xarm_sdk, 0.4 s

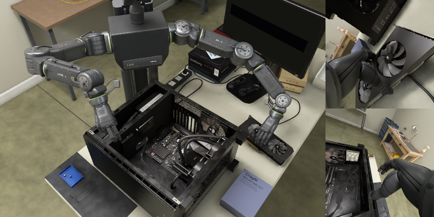R 587 -165 380, 0 23 -97, 100 0 0, 60, tips 13 3 105, 20 75 106, 5 75 106, -8 34 55, -17 33 50. L 519 524 53, 12 7 -99, -48 88 1, 81, tips 13 7 103, 17 -98 98, 3 -97 101, -11 -97 97, -24 -91 83. Base. Camera 1245 -115 1169, -67 13 -73, 21 98 -2
right.set_servo_cartesian([586.9, -164.5, 379.6, 180.0, -13.0, 90.1])
right.set_gripper_position(632)
right.move_thumb(12.6, 2.8, 104.6)
right.move_index(20.0, 75.4, 105.7)
right.move_middle(5.3, 75.2, 105.5)
right.move_ring(-8.4, 33.8, 55.3)
right.move_little(-17.5, 32.5, 49.9)
left.set_servo_cartesian([518.9, 524.0, 52.8, 179.7, 8.2, -151.4])
left.set_gripper_position(850)
left.move_thumb(13.4, 7.4, 103.3)
left.move_index(17.2, -98.5, 98.2)
left.move_middle(3.3, -97.2, 100.5)
left.move_ring(-10.6, -97.4, 97.2)
left.move_little(-23.6, -91.2, 83.2)
base.move(0.0, 0.0, 0.0)

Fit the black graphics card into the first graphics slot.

right.set_servo_cartesian([585.4, -166.0, 432.8, 179.9, -13.1, 90.2])
right.set_gripper_position(627)
right.move_thumb(12.8, 2.7, 104.6)
right.move_index(20.1, 75.2, 105.7)
right.move_middle(5.3, 75.4, 105.6)
right.move_ring(-8.0, 33.8, 55.3)
right.move_little(-17.2, 32.5, 49.9)
left.set_servo_cartesian([518.0, 523.2, 113.6, 179.7, 8.6, -151.3])
left.set_gripper_position(822)
left.move_thumb(11.2, -21.9, 105.3)
left.move_index(17.2, -84.4, 103.2)
left.move_middle(4.3, -86.2, 102.5)
left.move_ring(-10.5, -91.9, 99.0)
left.move_little(-23.6, -91.3, 83.1)
